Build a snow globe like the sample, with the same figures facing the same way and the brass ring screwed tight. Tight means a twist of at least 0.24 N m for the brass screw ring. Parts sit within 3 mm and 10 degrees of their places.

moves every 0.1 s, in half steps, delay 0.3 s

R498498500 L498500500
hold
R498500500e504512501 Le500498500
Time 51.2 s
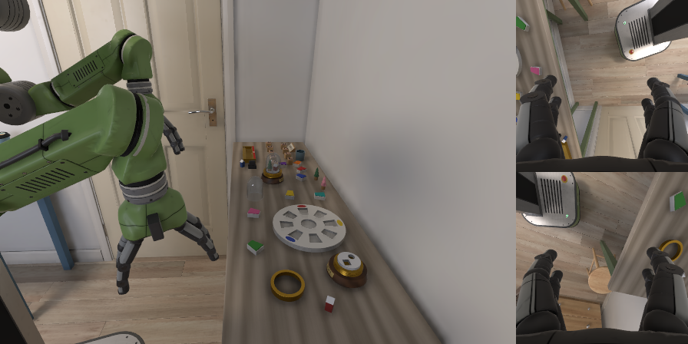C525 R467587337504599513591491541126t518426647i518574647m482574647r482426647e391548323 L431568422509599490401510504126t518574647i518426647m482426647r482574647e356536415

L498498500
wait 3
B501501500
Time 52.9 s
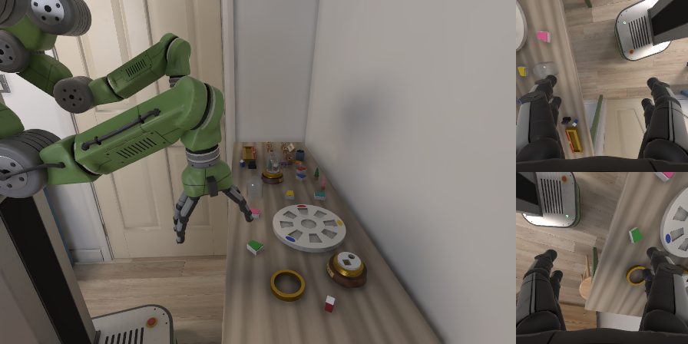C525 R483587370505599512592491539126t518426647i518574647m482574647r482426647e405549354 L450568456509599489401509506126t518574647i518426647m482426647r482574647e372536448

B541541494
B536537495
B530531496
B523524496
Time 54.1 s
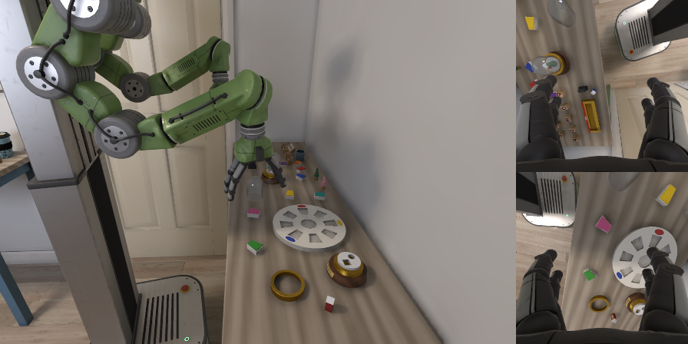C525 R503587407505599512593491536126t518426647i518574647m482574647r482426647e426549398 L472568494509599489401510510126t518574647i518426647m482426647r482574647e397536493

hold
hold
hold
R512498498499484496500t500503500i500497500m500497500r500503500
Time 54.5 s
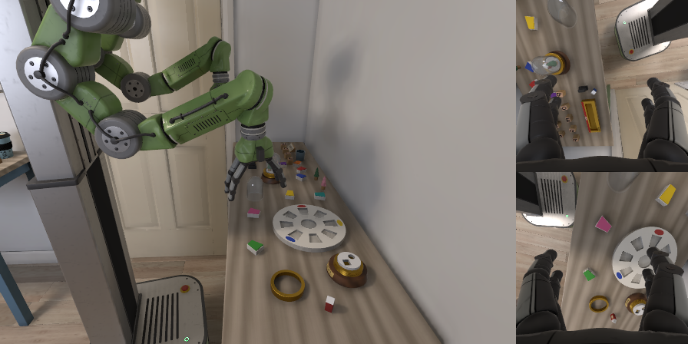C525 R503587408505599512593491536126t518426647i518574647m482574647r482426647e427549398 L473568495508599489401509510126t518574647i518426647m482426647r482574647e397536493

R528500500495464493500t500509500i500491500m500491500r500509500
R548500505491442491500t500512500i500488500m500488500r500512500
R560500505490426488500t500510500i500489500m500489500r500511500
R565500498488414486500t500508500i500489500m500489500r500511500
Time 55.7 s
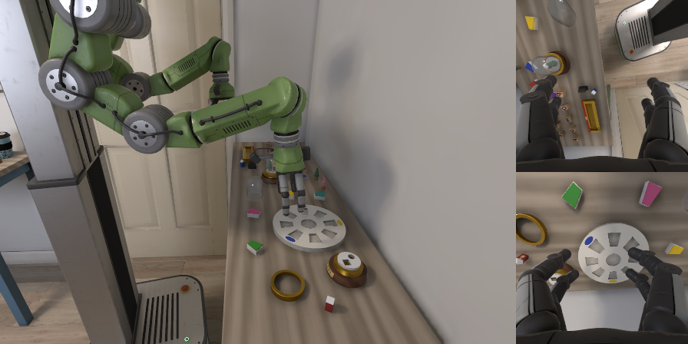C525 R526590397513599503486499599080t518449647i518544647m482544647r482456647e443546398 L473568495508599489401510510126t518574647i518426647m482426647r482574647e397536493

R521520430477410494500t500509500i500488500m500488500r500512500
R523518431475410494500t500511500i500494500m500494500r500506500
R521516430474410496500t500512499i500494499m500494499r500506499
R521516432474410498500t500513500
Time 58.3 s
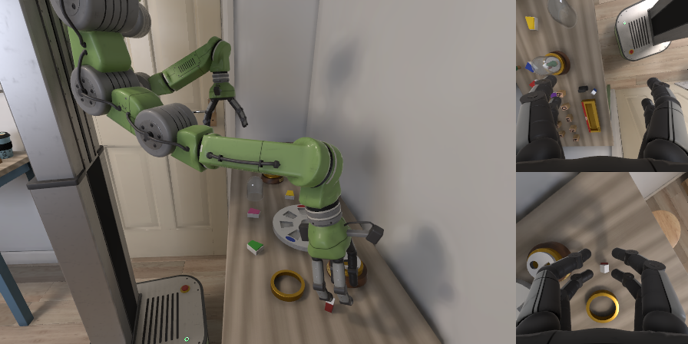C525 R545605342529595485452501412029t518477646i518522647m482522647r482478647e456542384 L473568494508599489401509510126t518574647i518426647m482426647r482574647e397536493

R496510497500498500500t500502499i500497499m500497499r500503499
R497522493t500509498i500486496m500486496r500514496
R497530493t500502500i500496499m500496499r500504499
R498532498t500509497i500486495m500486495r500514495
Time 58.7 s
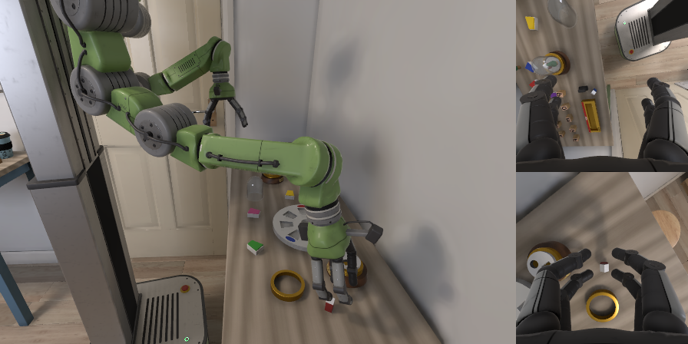C525 R545605342529594485452501412029t518477646i518522647m482522647r482478647e456542384 L473568494508599489401509510126t518574647i518426647m482426647r482574647e397536493

R498526500498500500500t500497501i500506502m500506502r500494502
R498518502
R495514503m500509503r500491503
hold
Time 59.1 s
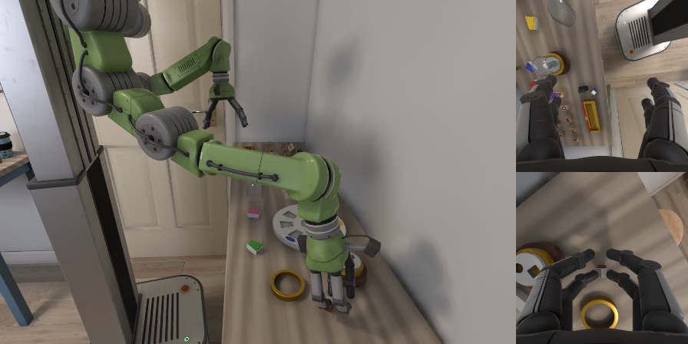C525 R545612340529594485453500412010t518485644i518511643m482513644r482487644e457543383 L473568494508599489401509510126t518574647i518426647m482426647r482574647e397536493

Rm500502501r500498501
hold
Rm500499500r500501500
hold
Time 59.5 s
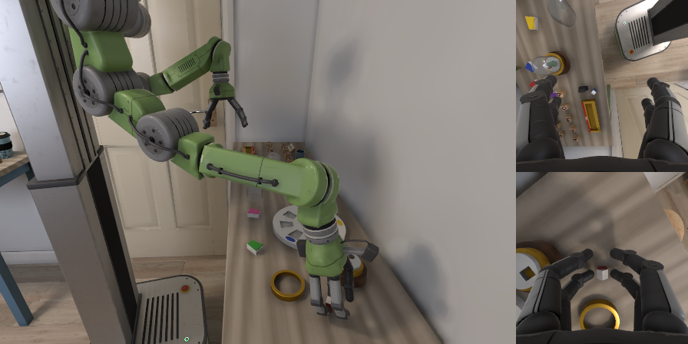C525 R544614341529595484453500412024t518480646i518520646m482521647r482479647e457544383 L473568494508599489401509510126t518574647i518426647m482426647r482574647e397536493

hold
Rt500504500i500495500m500494500r500506500
Rr500505500
R498498500t500504500r500505500
Rt500504500i500495500m500494500r500506500
Rt500504500i500495500m500494500r500505500
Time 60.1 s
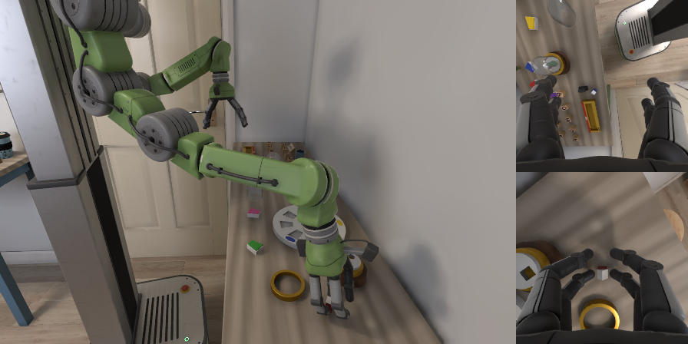C525 R544614341529595484453500412018t518483646i518517647m482517647r482483647e457544383 L473568494508599489401509510126t518574647i518426647m482426647r482574647e397536493

Rt500504500m500499499r500501499
Rt500504500i500495500r500500499
Rt500504500i500495500m500500499
Rt500504500i500495500
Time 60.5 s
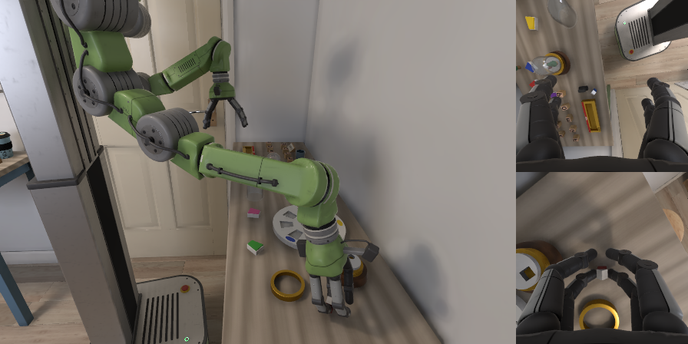C525 R544614341529594484453500412010t518487646i518512647m482514648r482485648e457544383 L473568494508599489401509510126t518574647i518426647m482426647r482574647e397536493

Rt500504500i500495500
Rt500504500i500496500
Rt500501500i500499499m500498499
Rt500503499i500494497m500493498r500507498
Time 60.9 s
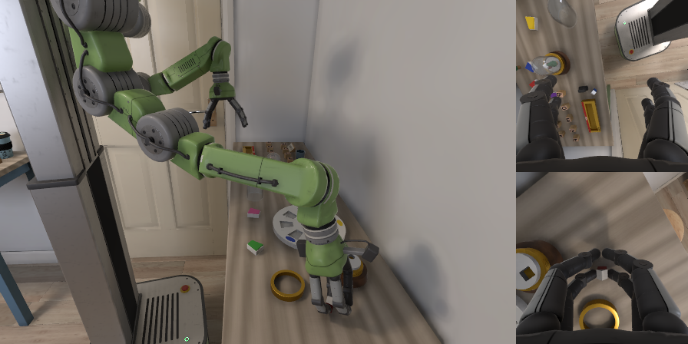C525 R544614341529595484453500412000t518492646i518507647m482515647r482484647e457544383 L473568494508599489401509510126t518574647i518426647m482426647r482574647e397536493

Rt500502498i500495497m500494498r500506498
Rt500505497i500491495m500490496r500510496
Rt500502498i500496498m500495498r500505498
Rt500502499
hold
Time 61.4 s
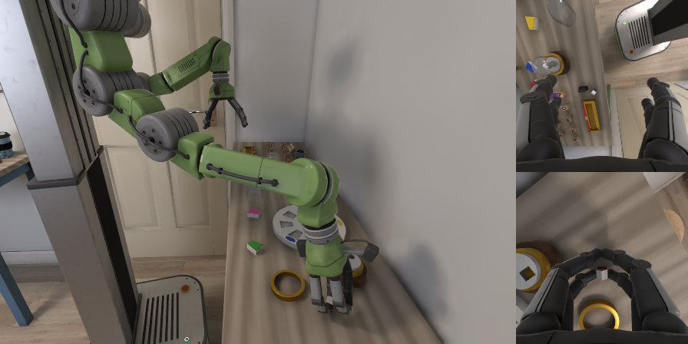C525 R544614341529595484453500412000t518493646i518506646m482514646r482485647e457544383 L473568494508599489401509510126t518574647i518426647m482426647r482574647e397536493

hold
R498478502500496500500
R498458502500492500500
R500436502500482500500
R501424508500474500500
R512428528500468500500
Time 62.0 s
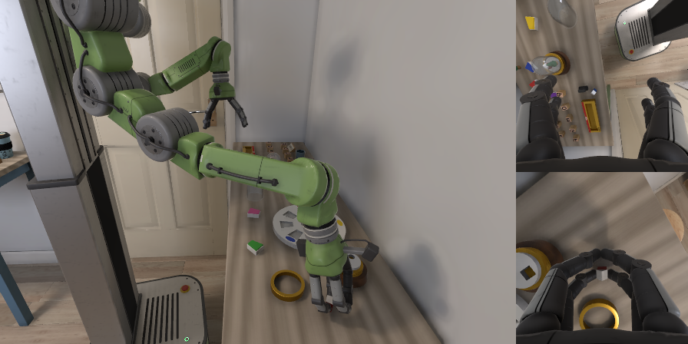C525 R545611341529594485455500411000t518492646i518505646m482514646r482485646e457543383 L473568494508599489401509510126t518574647i518426647m482426647r482574647e397536493

R524446552500464500500
R535468572500462500500
R538490579502464500500
R533506572502468500500
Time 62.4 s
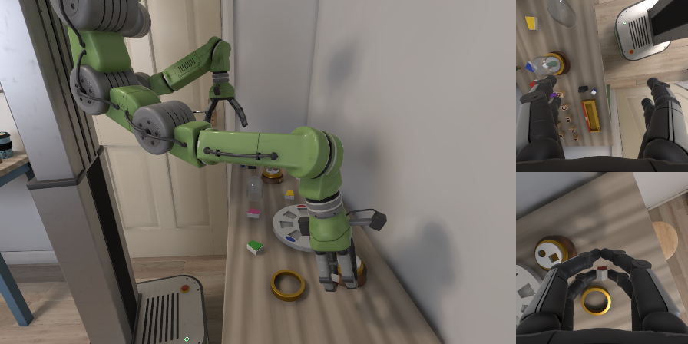C525 R546598343531594490470500405000t518492646i518505646m482514646r482485646e456540383 L473568494508599489401509510126t518574647i518426647m482426647r482574647e397536493

R527518559500470500500
R516526539500476500500
R507526519500486500500
R501516506500494498500
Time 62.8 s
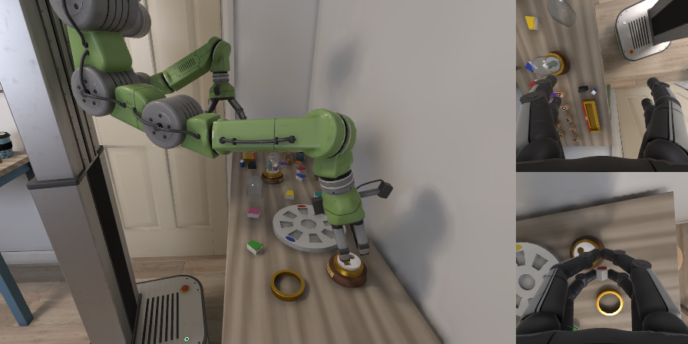C525 R554595359532595498496500400000t518492646i518505646m482514646r482485646e461538385 L473568495508599489401509510126t518574647i518426647m482426647r482574647e397536493

hold
R496498499
Rt500502500
Rt500502500
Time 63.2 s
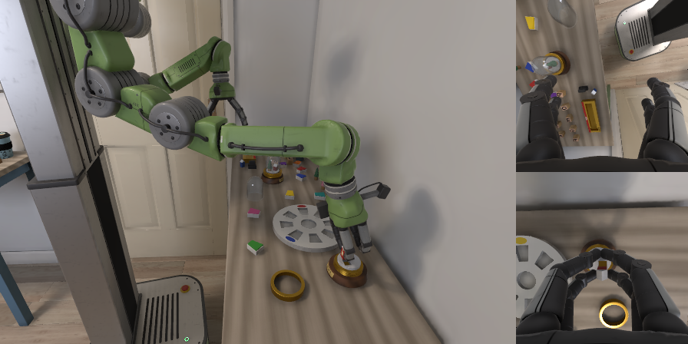C525 R557601364532595502508500400000t518492646i518505646m482514646r482485646e463539386 L473568494508599489401509510126t518574647i518426647m482426647r482574647e397536493

Rt500502499
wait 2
R506500501500498500500
R512504502
R510508502
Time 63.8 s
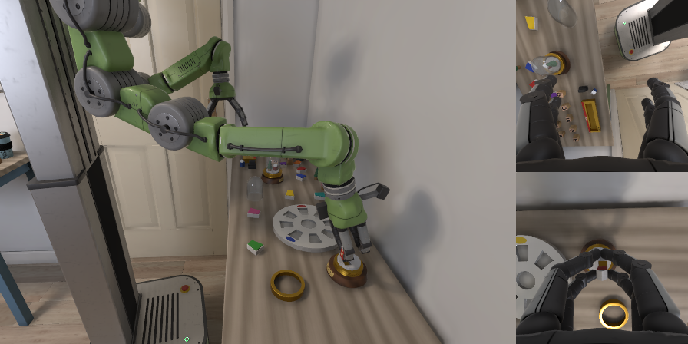C525 R557601364533594502508500400000t518492646i518505646m482514646r482485646e463539386 L473568494508599489401509510126t518574647i518426647m482426647r482574647e397536493

R504512501
R498512502
R496510501
R498508502
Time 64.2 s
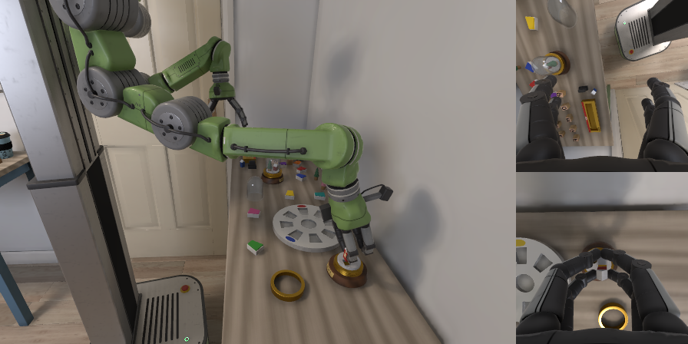C525 R559602364532595503509500400000t518492646i518505646m482514646r482485646e465538386 L473568494508599489401509510126t518574647i518426647m482426647r482574647e397536493

R498508500
hold
hold
hold
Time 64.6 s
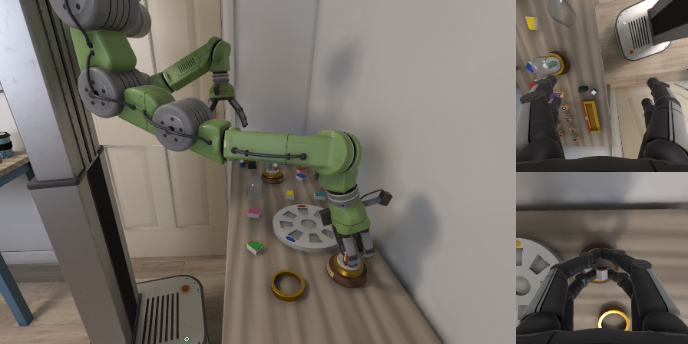C525 R559605364532595503509500400000t518492646i518505646m482514646r482485646e465539386 L473568494508599489401509510126t518574647i518426647m482426647r482574647e397536493

hold
Rt500501500i500498499m500497499r500504499
R498496502t500494500i500506500m500502499r500498499
Rt500487501i500515501m500508500r500493500
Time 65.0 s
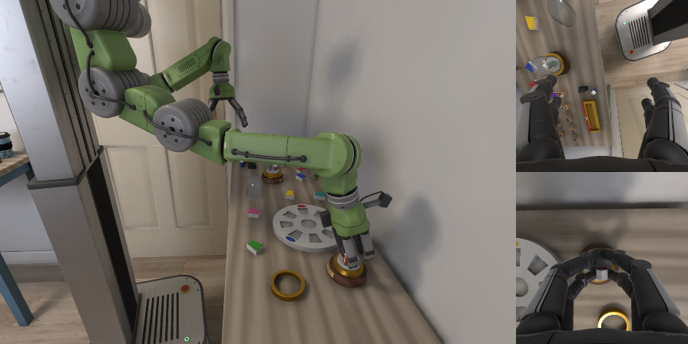C525 R559605364532595503509500400000t518492646i518505646m482514646r482485646e465539385 L473568494508599489401509510126t518574647i518426647m482426647r482574647e397536493

R498492502t500485500i500518501m500509500r500491500
R498478500m500508501r500492501
R497460504502502500500t500495500
R491448517504510501500
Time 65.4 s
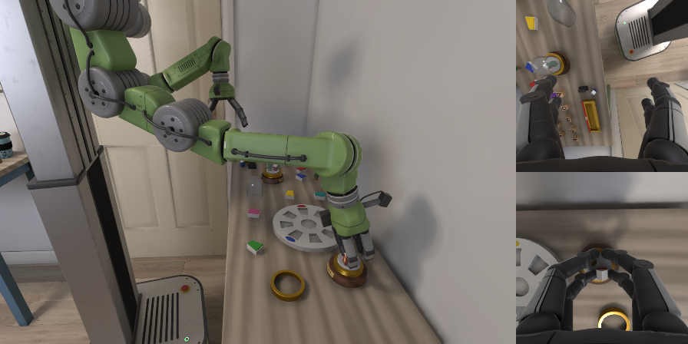C525 R559605364533595503509500400007t518487646i518510646m482516646r482484646e465539386 L473568494508599489401509510126t518574647i518426647m482426647r482574647e397536493

R482446538510524502500
R474458563518550501500
R467470582526570502500
R461478595528574504500
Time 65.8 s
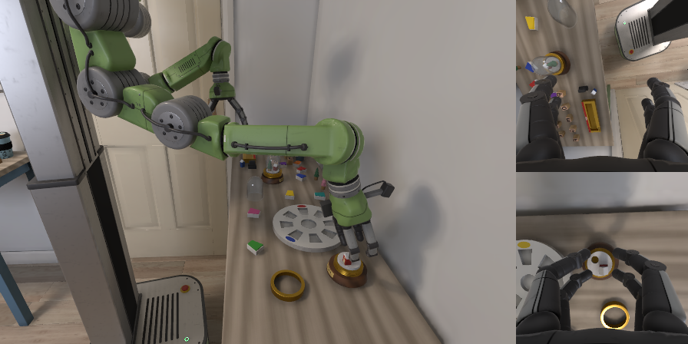C525 R558597366533595503503502400031t518476647i518524647m482524647r482476647e463538387 L473568494508599489401509510126t518574647i518426647m482426647r482574647e397536493

R460480599526570504500
R460482601524566504500
R460482601524564504500
R464482602526566502500
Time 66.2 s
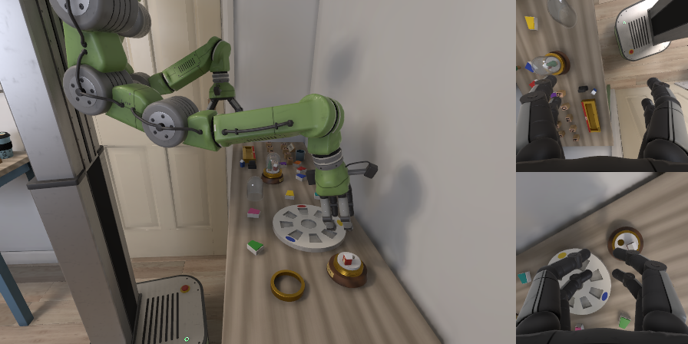C525 R551590384533594504457519412032t518476647i518524647m482524647r482476647e454540394 L473568495508599489401509510126t518574647i518426647m482426647r482574647e397536493

R469484605526568502500
R479486606528568504500
R491488608528568504500
R501490608528568504500
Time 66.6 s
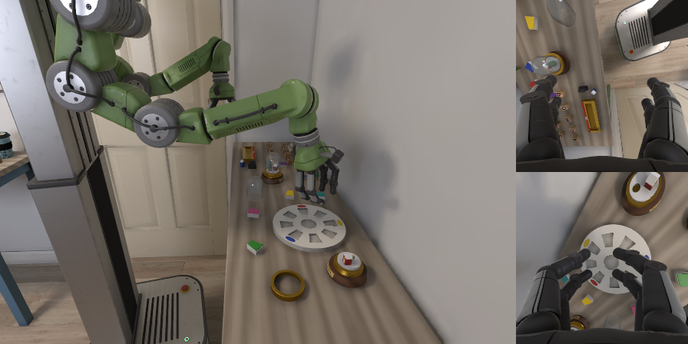C525 R544587406534594504421531447032t518476647i518524647m482524647r482476647e447543400 L473568495508599489401509510126t518574647i518426647m482426647r482574647e397536493

R510492607528568504500
R520494606528568504500
R528496604526566504500
R535496601526564504500
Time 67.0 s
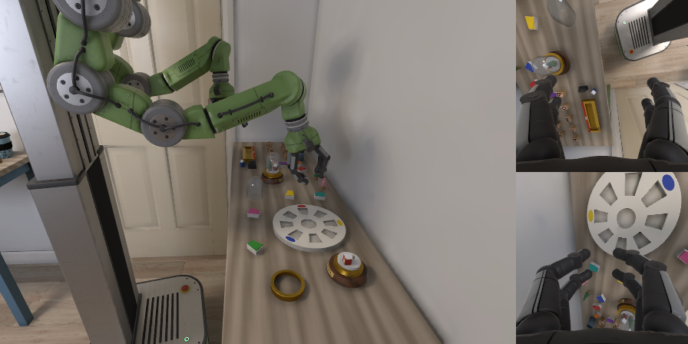C525 R544585429534594505406534498032t518476647i518524647m482524647r482476647e452544406 L473568495508599489401509510126t518574647i518426647m482426647r482574647e397536493

R537498599526564502500
R537498599526564502500
R537498599526564504500
R539496599526564504500
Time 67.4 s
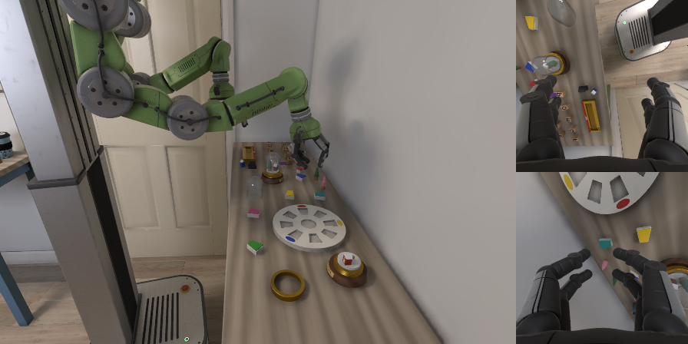C525 R550584449534594506414528542032t518476647i518524647m482524647r482476647e460542414 L473568495508599489401510510126t518574647i518426647m482426647r482574647e397536493

R537498597526564502500
R533498586524556502500
R527498571520546501500
R521496550516534500500
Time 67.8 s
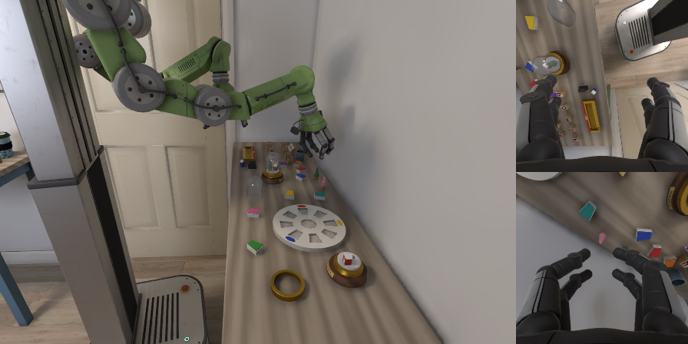C525 R559584471534594506443515581032t518476647i518524647m482524647r482476647e472536427 L473568495508599489401510510126t518574647i518426647m482426647r482574647e397536493

R513498530510522502500
R506498511506510501500
hold
hold
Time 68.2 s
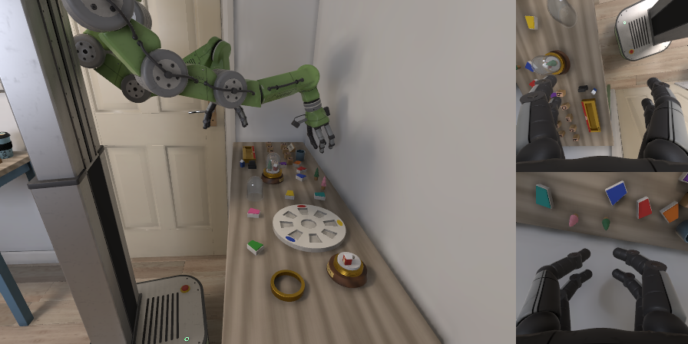C525 R565584487535593507475502597032t518476647i518524647m482524647r482476647e480527437 L473568495508599489401510510126t518574647i518426647m482426647r482574647e397536493

hold
hold
hold
hold
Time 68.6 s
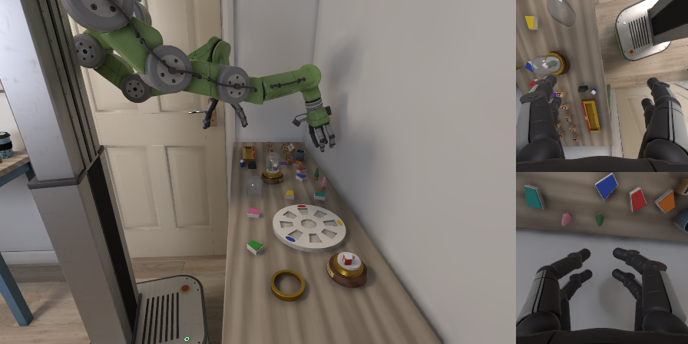C525 R566584488535593507480500598032t518476647i518524647m482524647r482476647e482525439 L473568495508599489401509510126t518574647i518426647m482426647r482574647e397536493

R497500495
hold
R499498496
hold
hold
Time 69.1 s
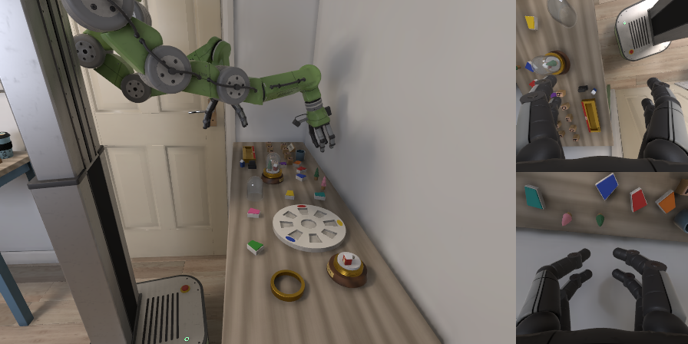C525 R566584488535593507479500598032t518476647i518524647m482524647r482476647e481526438 L473568495508599489401509510126t518574647i518426647m482426647r482574647e397536493

R498504500 L498504498
R498516500e502502502 L498516498e502516498
R496526497e502510502 L498526500e502524498
R496522497e502514502 L498524500e502522498
